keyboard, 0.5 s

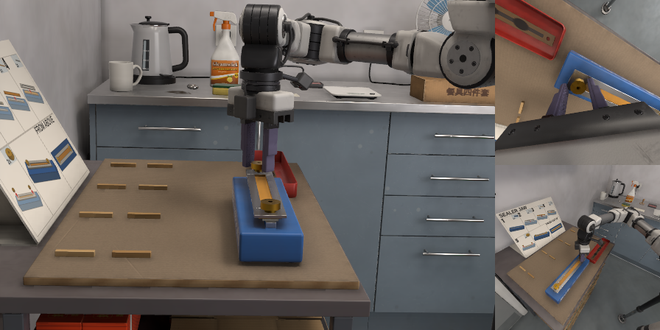R 27 256 1107, 1 100 0, 69 -1 -73, 37. Base. Camera 349, 1 23 97, 100 -4 0

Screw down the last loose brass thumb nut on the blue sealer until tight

> x15
